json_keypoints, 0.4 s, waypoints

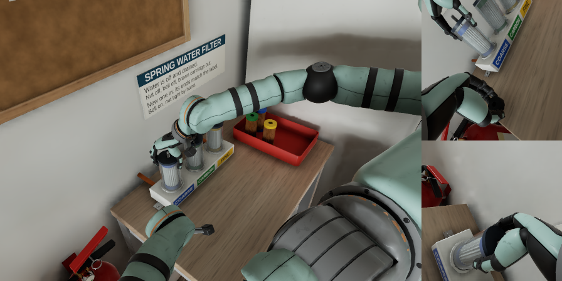R 519 222 130, 1 -2 -100, 76 65 -1, 50, tips 13 7 104, 18 70 105, 3 71 105. L 368 303 38, 0 0 -100, -99 14 0, 21, tips 12 -22 104, 17 -56 105, 3 -55 104. Base. Camera -13 420 670, 65 -42 -64, -55 -84 -1
{"right": {"points": [517.9, 224.3, 249.5, 492.4, 198.7, 129.8, 545.5, 244.8, 129.3], "thumb": [13.2, 7.3, 104.4], "index": [17.7, 69.8, 105.3], "middle": [2.9, 70.9, 105.2]}, "left": {"points": [368.3, 303.1, 158.3, 347.8, 306.1, 38.4, 388.2, 300.5, 38.3], "thumb": [11.7, -22.1, 104.1], "index": [17.1, -56.1, 104.8], "middle": [2.6, -55.0, 104.4]}, "base": [0.0, 0.0, 0.000]}

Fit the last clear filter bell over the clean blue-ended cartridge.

{"right": {"points": [518.5, 223.1, 249.6, 500.4, 200.3, 129.9, 538.9, 240.4, 129.3], "thumb": [14.3, 31.1, 100.6], "index": [16.9, 54.3, 103.3], "middle": [3.3, 63.0, 104.1]}, "left": {"points": [368.4, 302.6, 158.5, 355.4, 304.3, 38.6, 380.7, 300.8, 38.5], "thumb": [14.0, -43.0, 97.2], "index": [16.6, -39.3, 99.2], "middle": [3.8, -49.3, 102.5]}, "base": [-0.3, 0.0, 0.000]}
